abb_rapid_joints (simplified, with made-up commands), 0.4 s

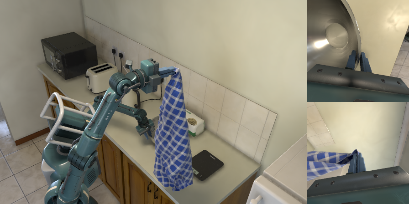R joints 161 7 -118 27 143 -57 -89, 483 -72 844, 87 49 -4, 3 2 100, 2. L joints 69 79 -68 116 73 -85 -29, 431 395 104, 26 12 -96, -87 -40 -28, 15. Torso joints 433. Camera 351 -957 1321, 6 82 -57, 100 -6 2
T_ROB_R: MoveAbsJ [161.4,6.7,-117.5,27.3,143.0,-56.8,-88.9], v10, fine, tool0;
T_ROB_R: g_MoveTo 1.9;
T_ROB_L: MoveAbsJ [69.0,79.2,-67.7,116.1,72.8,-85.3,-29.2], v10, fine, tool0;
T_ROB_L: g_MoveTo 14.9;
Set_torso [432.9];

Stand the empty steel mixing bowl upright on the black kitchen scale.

T_ROB_R: MoveAbsJ [161.5,6.8,-117.5,27.4,143.0,-56.8,-88.9], v10, fine, tool0;
T_ROB_R: g_MoveTo 0.2;
T_ROB_L: MoveAbsJ [74.3,71.0,-64.2,111.8,73.7,-93.5,-30.2], v150, fine, tool0;
T_ROB_L: g_MoveTo 0.2;
